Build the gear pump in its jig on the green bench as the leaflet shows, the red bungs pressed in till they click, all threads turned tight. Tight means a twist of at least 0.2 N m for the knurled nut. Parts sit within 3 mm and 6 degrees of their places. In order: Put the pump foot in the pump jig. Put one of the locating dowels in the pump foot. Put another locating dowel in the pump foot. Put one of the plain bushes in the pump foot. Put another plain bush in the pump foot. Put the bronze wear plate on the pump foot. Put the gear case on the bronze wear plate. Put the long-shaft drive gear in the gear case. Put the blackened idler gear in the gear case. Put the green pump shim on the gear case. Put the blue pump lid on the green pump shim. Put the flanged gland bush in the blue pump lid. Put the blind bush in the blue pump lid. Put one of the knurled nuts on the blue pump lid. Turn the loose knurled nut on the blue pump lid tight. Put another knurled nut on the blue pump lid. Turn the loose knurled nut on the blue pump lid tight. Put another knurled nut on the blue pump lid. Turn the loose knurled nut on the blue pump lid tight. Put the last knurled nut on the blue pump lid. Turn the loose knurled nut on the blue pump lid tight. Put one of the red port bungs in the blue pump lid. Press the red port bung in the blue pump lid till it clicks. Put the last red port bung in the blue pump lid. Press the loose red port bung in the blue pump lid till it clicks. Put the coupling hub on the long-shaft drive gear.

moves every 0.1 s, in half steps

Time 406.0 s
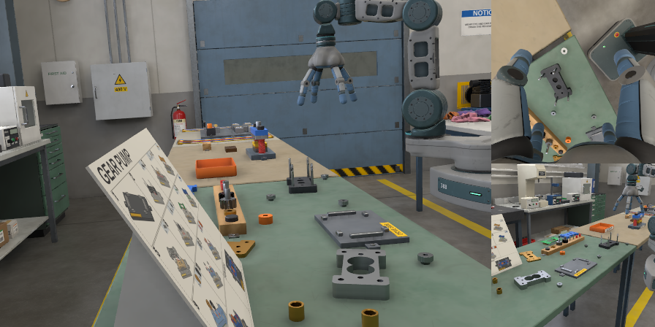C509 R563510637500600500533500406160t500407658i593500658m500593658r407500658e627454608

hold
Ri503500499r497500499
Ri511500495r489500495
Ri518500490r482500490
Ri523500486r477500486
Ri515500490r485500490
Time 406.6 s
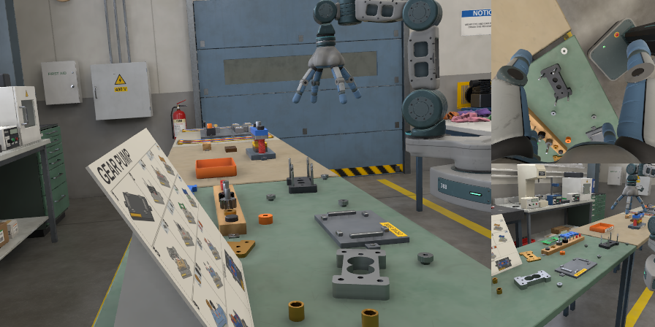C509 R563510637500600500533500406160t500407658i613500647m500593658r387500647e627454608

Ri514500490r486500490
Ri509500492r491500492
hold
hold
B495500500
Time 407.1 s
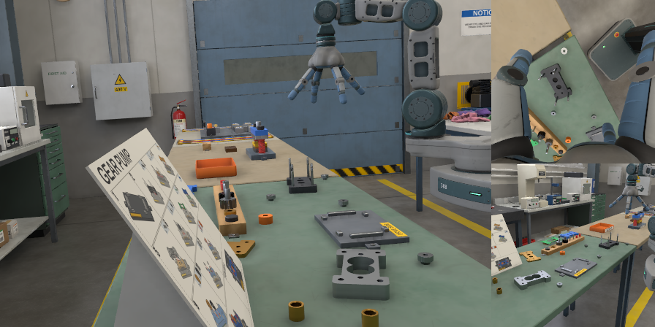C509 R563510637500600500533500406160t500407658i624500638m500593658r376500638e627454608

B486500500
B478500500
B480500500
hold
hold
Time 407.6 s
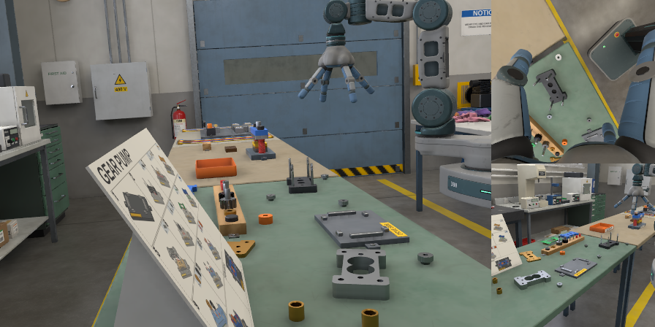C509 R571510640500600500533500406160t500407658i624500638m500593658r376500638e635454611

hold
hold
hold
hold
hold
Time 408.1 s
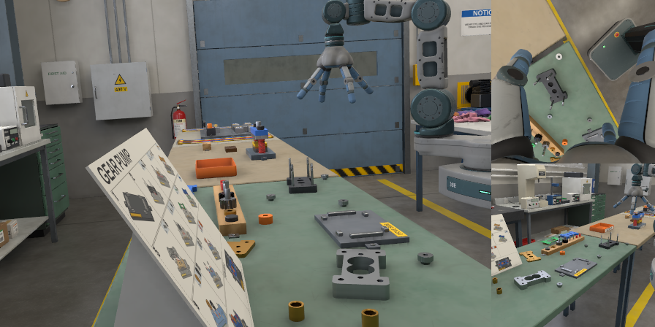C509 R570510639500600500533500406160t500407658i624500638m500593658r376500638e634454611

hold
R492506498500510500500t500508500m500492500e506500501
R487514495500520500500t500512500m500488500e506500501
R488518493500528500500t500511500m500489500
R478526490500542500500t500511499m500490499
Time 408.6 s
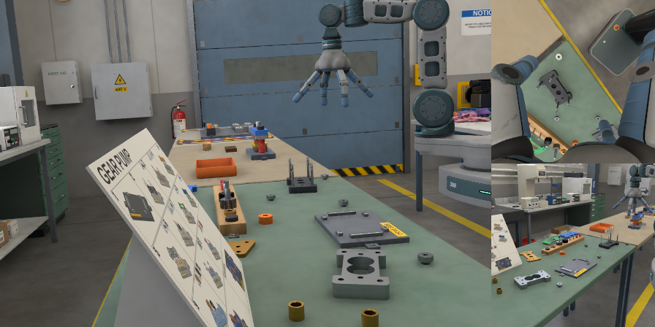C509 R568513639500600500518500402144t500419658i624500638m500582658r376500638e635454611

R467538485500558500500t500511500m500489500
R461544484502564501500t500511500m500489500
R462542485502566501500t500512500m500489500
R463542483500566500500t500511500m500489500
R461544484500566500500t500511500m500489500
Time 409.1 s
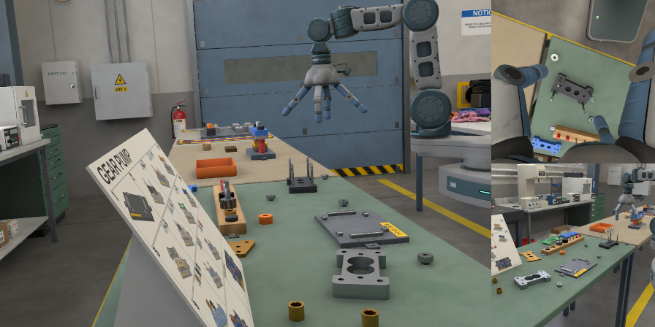C509 R558525634500600500459500409110t500437658i624500638m500566658r376500638e626454609

R461546484500566500500t500512500m500489500
R462544485502566501500t500512500m500489500
R463542483502566501500t500512500m500489500
R463544483500566500500t500505500m500488500
R462546485499566502500t500504500m500495500
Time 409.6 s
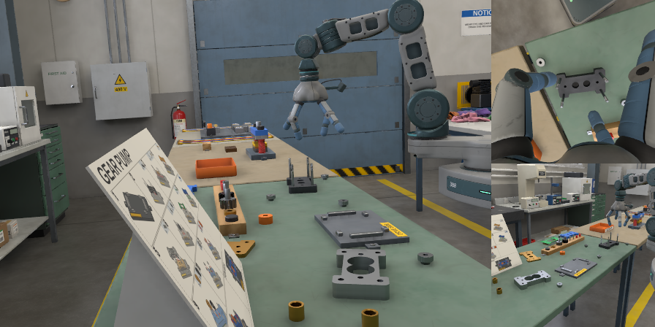C509 R549536630501600500417501444081t500452658i624500638m500552658r376500638e615456606

R462546485501566503500m500495500
R463548483502566501500t500508498i499500501m500491498r501500501
R465550484500564500500t500501500i500500499m500498500r500500499
R472544488500550500500i500500499m500499500r500500499
R482534494499532502500i501500499r499500499
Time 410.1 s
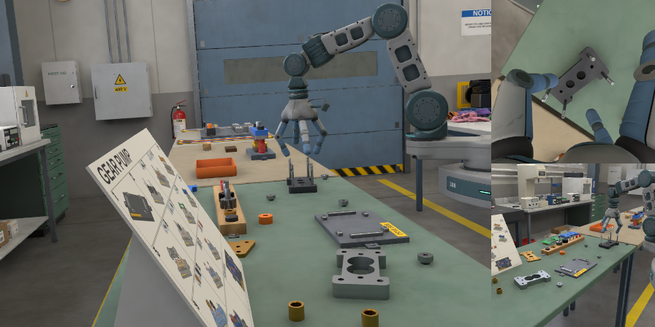C509 R539549626501600500400501500072t500455658i623500638m500545658r377500638e603458604

R490518497501514503500m500501500
hold
R501498498500500500500
hold
hold
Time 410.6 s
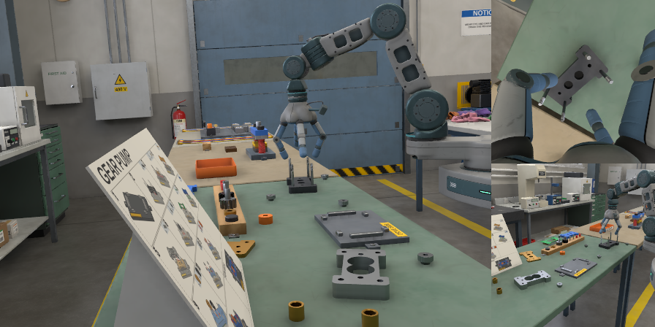C509 R539551626500600500400500504073t500454658i625500638m500546657r375500638e602459604

R499522502
R497542501
R497552501
R498552499
R501552498
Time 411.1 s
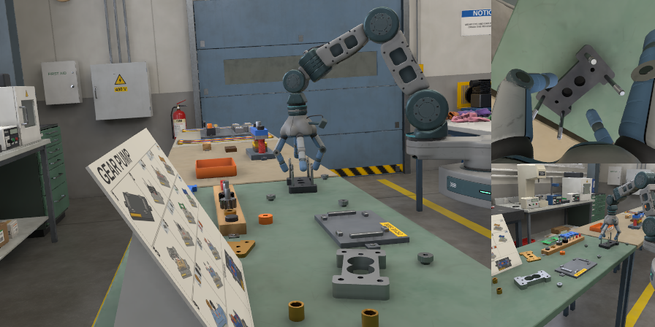C509 R538562626500600500400500504073t500454658i625500638m500546657r375500638e598461605

R500550500
R500550500
R500548500
R500532500
R500516500
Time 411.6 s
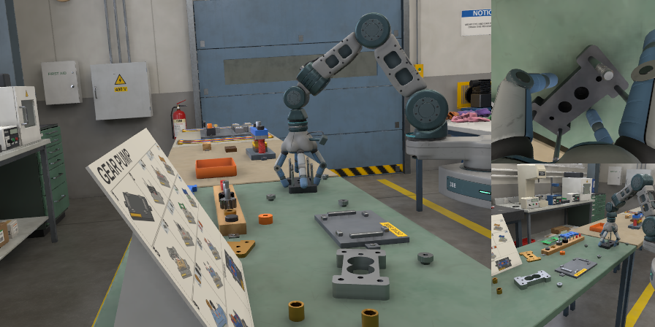C509 R538573626500600500400500504073t500454658i625500638m500546657r375500638e592464607

hold
hold
hold
Rt500505500m500495500
hold
Rt500506500m500495500
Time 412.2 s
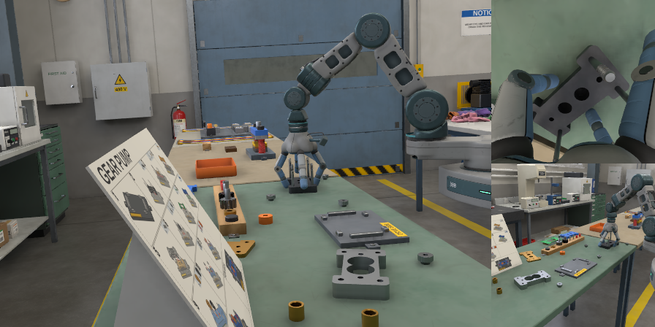C509 R538573626500600500400500504066t500458658i625500638m500543657r375500638e592464607

Rt500506500m500495500
Rt500506500m500495500
Rt500506500m500495500
Rt500500499m500495500
R500500500t500502499m500499500
Rt500518493i497500503m500475490r503500503
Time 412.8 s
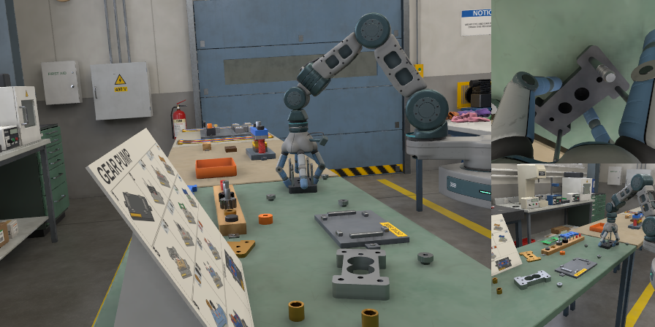C509 R538573626500600500400500504056t500462658i625500638m500537658r375500638e592464607

Rt500534483i493500506m500454473r507500506
Rt500543473m500442454
Rt500542474i493500506m500443455r507500506
Rt500541475i493500505r507500505
Rt500540476i493500505m500443454r507500505
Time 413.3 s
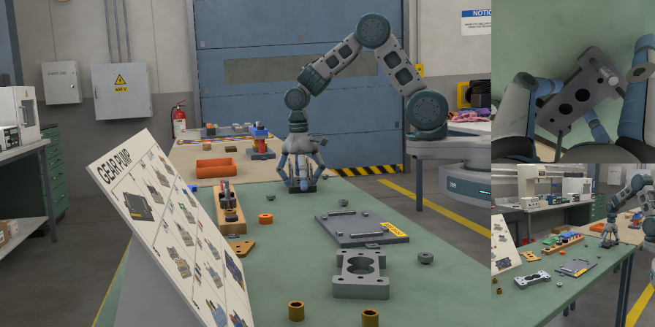C509 R538574626500600500400500504050t500466656i616500645m500536657r384500645e592464607

Ri493500505r507500505
Ri493500505r507500505
Ri493500505r507500505
Ri493500504r507500504
Ri497500502r503500502
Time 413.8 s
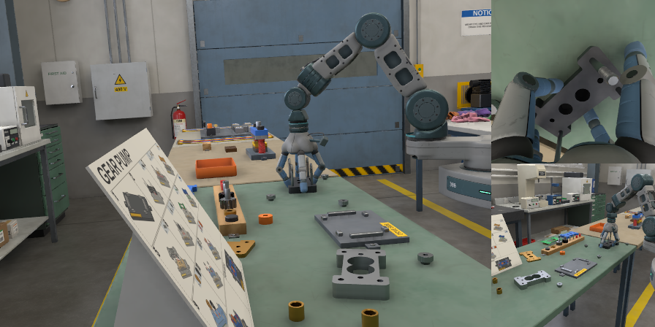C509 R538574626500600500400500504050t500466656i606500652m500536657r394500652e592464607

R500496500
Ri498500501r502500501
Ri499500500r501500500
hold
Ri499500500r501500500
R499494497i496500502r503500502
R503482483r504500502
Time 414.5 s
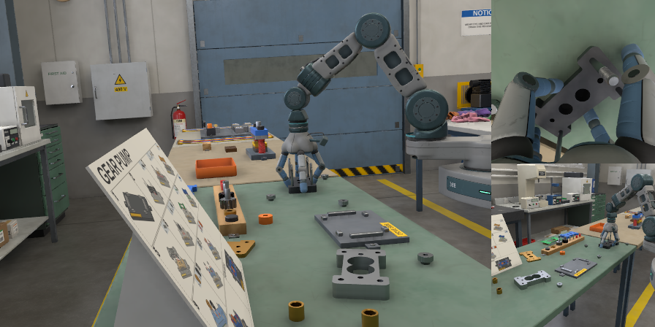C509 R538573626500600500400500504050t500466656i602500654m500536657r398500654e592464607

R505470464i496500502m500442453r504500502
R509466433500498500500i497500501r501500500
R511468409500496500500r501500500
R514476397500496500500t500540477r502500501
R514484397500496500500
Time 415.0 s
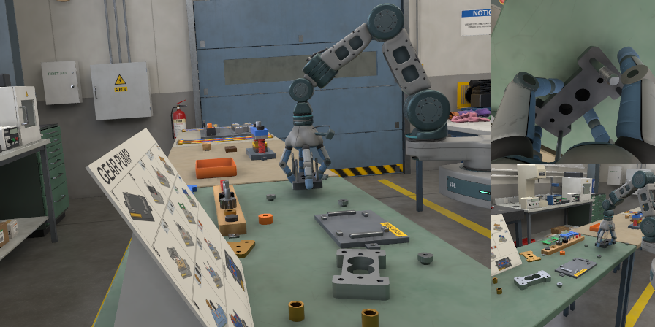C509 R540567611500600500400500502050t500466656i598500656m500536657r401500655e598459597

R514488397500496500500e518490457
R514488397500496500500
R514488397
R512488396498496499500
R512490396498496499500
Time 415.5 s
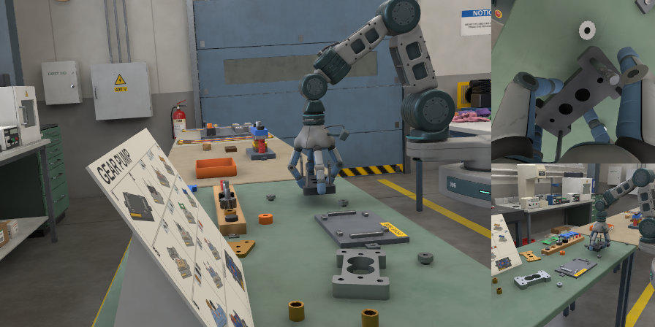C509 R544565580500600500400500499050t500466656i597500656m500536657r403500656e602457584

R513490399500496500500
R514488397500496500500
R514488397
R514488397497496501500
R514488397
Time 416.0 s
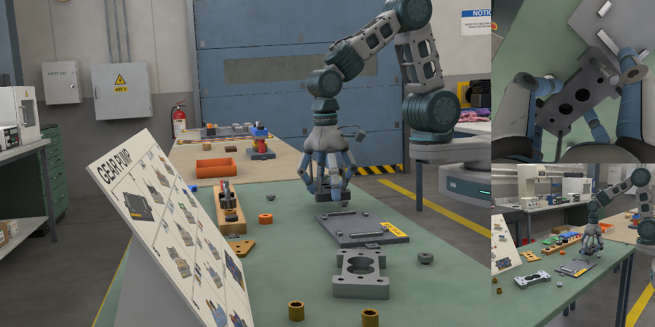C509 R547563556500600501400500497050t500466656i598500656m500536657r403500656e604457571

R514488397500496500500
R513490399500496500500
R513490399499496502500
R514492397499496502500
R514500397500496500500
